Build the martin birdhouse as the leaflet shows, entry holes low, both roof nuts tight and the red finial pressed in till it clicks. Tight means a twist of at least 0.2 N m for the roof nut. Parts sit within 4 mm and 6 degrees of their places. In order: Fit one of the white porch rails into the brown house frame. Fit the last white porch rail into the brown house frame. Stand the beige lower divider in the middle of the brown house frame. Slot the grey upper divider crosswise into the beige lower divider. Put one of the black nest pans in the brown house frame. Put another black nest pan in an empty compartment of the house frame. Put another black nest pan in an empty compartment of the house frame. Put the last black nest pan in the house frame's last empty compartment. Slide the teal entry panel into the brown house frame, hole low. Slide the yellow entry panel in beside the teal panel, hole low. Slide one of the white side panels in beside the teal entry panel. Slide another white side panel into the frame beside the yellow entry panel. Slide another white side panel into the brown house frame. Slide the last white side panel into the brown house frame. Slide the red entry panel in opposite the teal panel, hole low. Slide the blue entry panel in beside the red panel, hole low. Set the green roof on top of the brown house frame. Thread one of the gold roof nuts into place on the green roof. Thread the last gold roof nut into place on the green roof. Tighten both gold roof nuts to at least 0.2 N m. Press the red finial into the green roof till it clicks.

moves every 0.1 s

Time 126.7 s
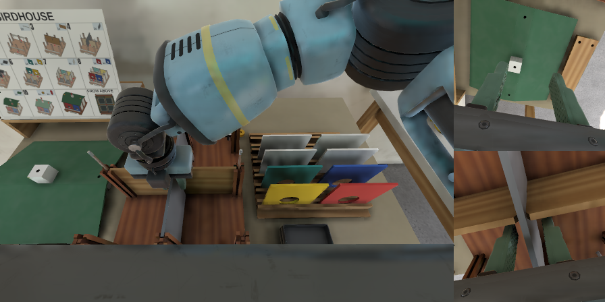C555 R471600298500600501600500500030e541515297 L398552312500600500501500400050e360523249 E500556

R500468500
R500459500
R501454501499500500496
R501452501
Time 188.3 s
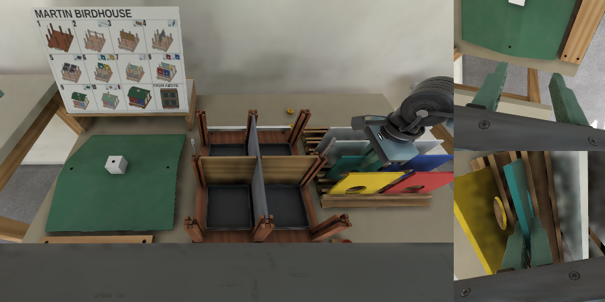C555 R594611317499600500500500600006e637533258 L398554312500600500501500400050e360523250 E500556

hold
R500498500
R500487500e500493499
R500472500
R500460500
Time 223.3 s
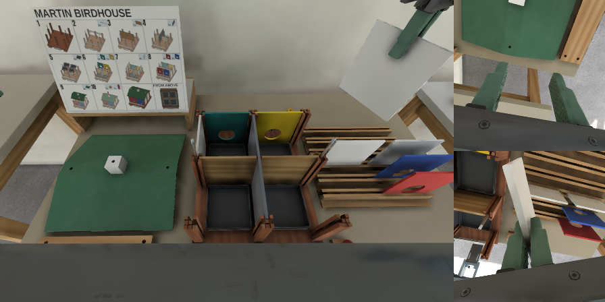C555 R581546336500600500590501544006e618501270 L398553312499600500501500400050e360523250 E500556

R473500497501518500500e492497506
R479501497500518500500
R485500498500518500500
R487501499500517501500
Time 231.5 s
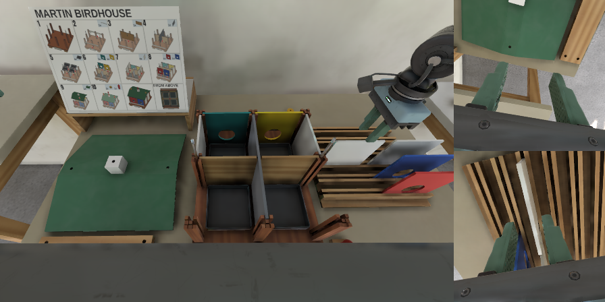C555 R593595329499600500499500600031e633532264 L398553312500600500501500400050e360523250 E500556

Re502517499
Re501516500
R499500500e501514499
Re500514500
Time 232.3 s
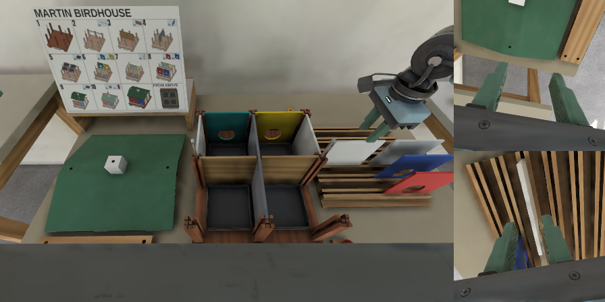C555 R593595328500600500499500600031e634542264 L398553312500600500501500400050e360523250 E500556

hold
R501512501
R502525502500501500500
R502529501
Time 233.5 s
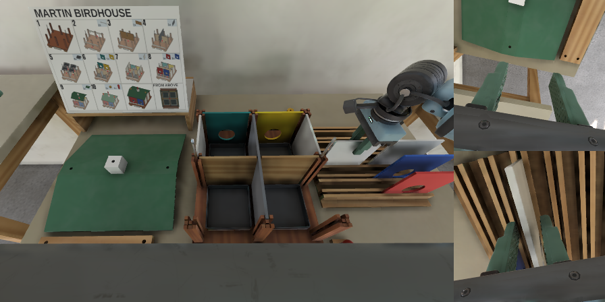C555 R594610329500600500500500600020e633547264 L398553312500600500501500400050e360523250 E500556

hold
hold
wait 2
R500498500
R500486500
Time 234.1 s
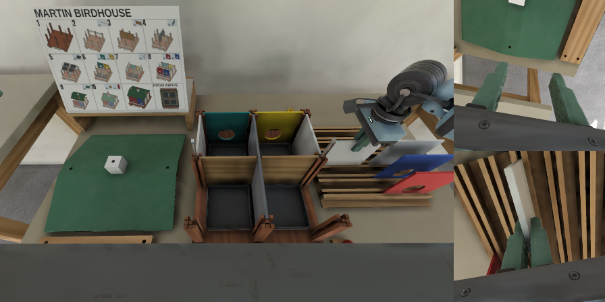C555 R594610329500600500500500600006e633547264 L398553312500600500501500400050e360523250 E500556

R500471500
R500458500
R500452500
R500448500
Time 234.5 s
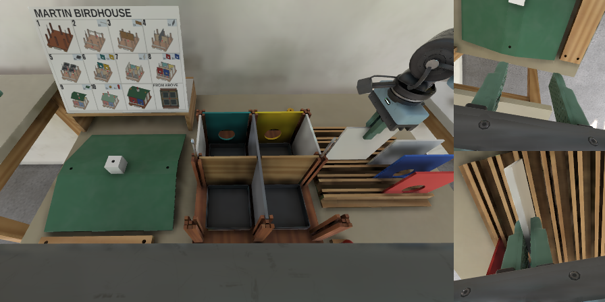C555 R594593329500600500500500600006e634542264 L398553312500600500501500400050e360523250 E500556

R500448500
R500448501
R500448501
R501447500e494478507
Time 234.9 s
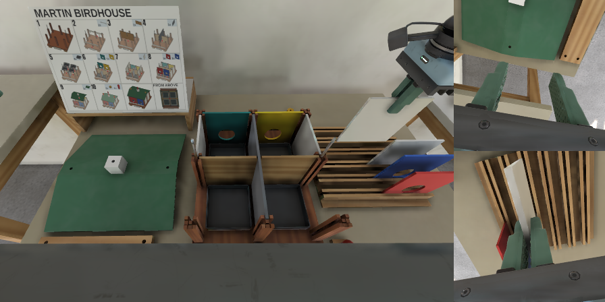C555 R594573329499600500500500600006e632535266 L398553312500600500501500400050e360523250 E500556

R500447500e494472505
R498448499e493468505
R495450498500501499500e491464503 Le500498498
R486461495500505499500e491466500
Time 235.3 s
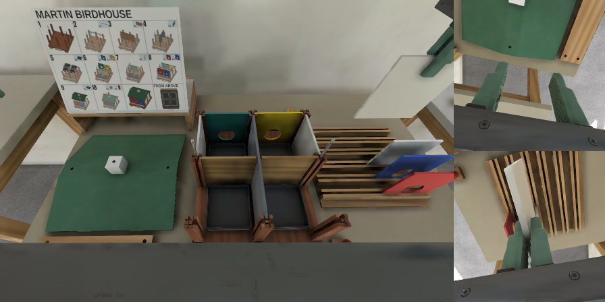C555 R593547329499600500500500600006e629522268 L398554312500600500501500400050e360522250 E500556

R476475491500510500500e491472500
R467486488500514500500e492475498
R462496486500517500500e491480501
R458500484500518500500
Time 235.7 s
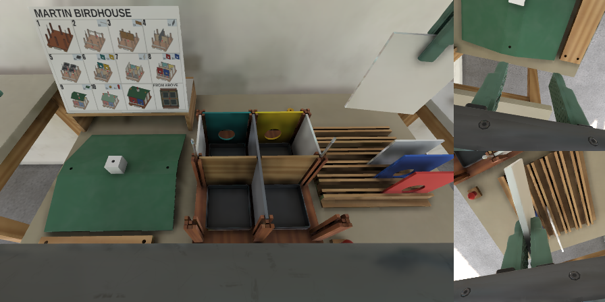C555 R582540324500600500517500599006e625510268 L398553312500600500501500400050e360522249 E500556

R456500484500518501500
R455500483500518501500
R456500483500518501500
R456500483500518501500e481485510
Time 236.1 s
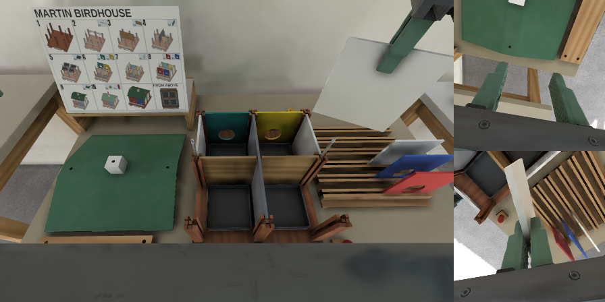C555 R560540316500600500547500588006e619506273 L398553312499600500501500400050e360522249 E500556

R456500483500518501500e478483510
R455499483500518500500e476488514
R455500483500518500500e473488515
R455500484500518501500e472486512
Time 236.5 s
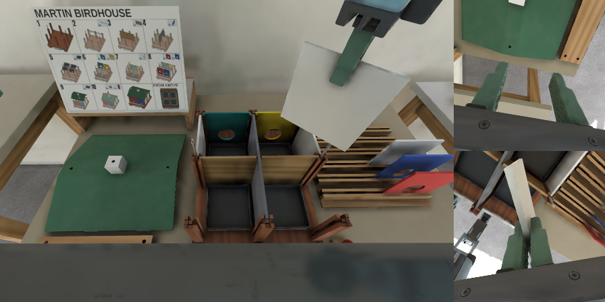C555 R540540309500600500569500572006e608500279 L398553312499600500501500400050e360522249 E500556

R456500483500519501500e470484509
R456500483499519501500e467483508
R456499483500518501500
R455500483500518500500
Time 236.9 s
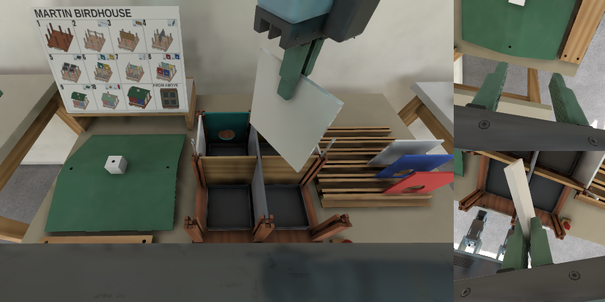C555 R523540303499600500585501553006e594492282 L398553312499600500501500400050e360522249 E500556

R455501483500518500500e462490508
R455500483500518501500e462495509
R457500483500518501500e462495506
R462500485499518501500e465499505
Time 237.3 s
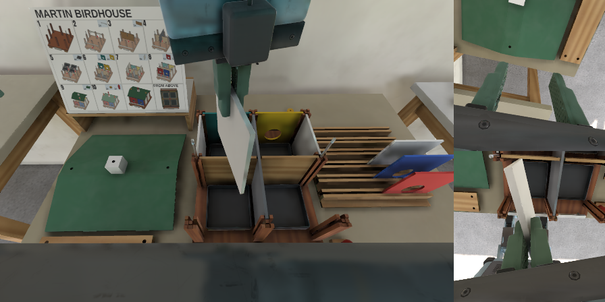C555 R500540295500600500597500524006e576488286 L398554312499600500501500400050e360522249 E500556

R466500487500518500500e469500504
R470505489500515500500e471498501
R474512490500511501500
R481527492
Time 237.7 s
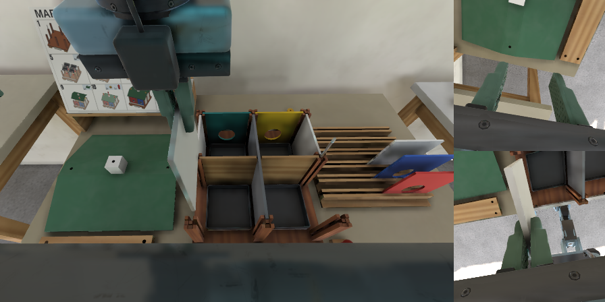C555 R488542290500600500600500503006e563488286 L398553312500600500501500400050e360522249 E500556

R488538495500501500500
R495539498
R498532499
R500518500
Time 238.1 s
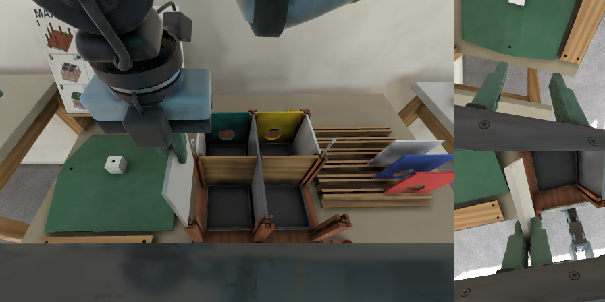C555 R483559289499600500600501500006e559493290 L398553312500600500501500400050e360522249 E500556

hold
hold
hold
R500502508
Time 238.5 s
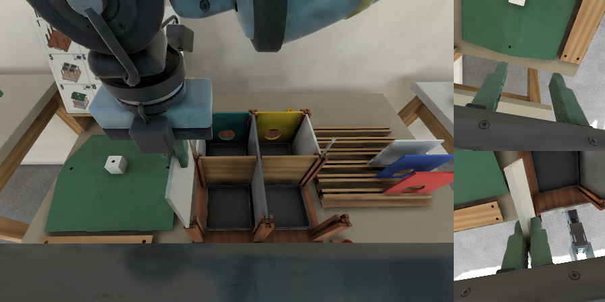C555 R483560289499600500600501500006e559494290 L398553312500600500501500400050e360522249 E500556

R501505514501501500500
R501506512
R501506507
R500506503
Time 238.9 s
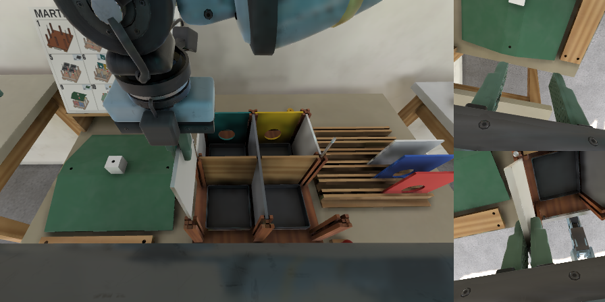C555 R484562293499600501600501499006e559496292 L398553312500600500501500400050e360522249 E500556

R500506501
R500507500
R500509499
R500515499
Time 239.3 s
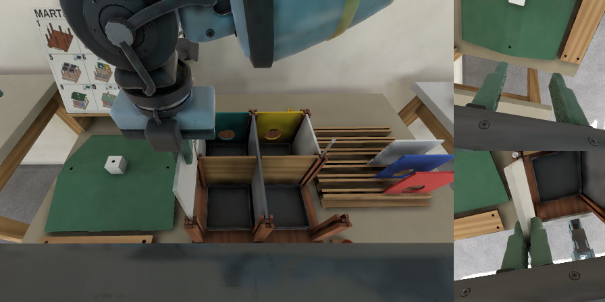C555 R484567294499600501600501499006e559497292 L398553312500600500501500400050e360522249 E500556

R500522500
R500530500
R499538500
R499542499
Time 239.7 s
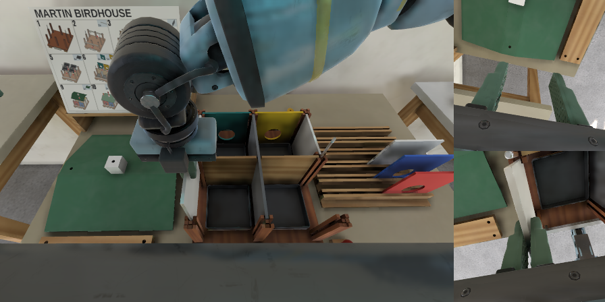C555 R483579294500600501600500499006e557503295 L398553312500600500501500400050e360522249 E500556

R500541499e492518507
R500539499e492517506
R500535500e493515505
R499527499e494513504
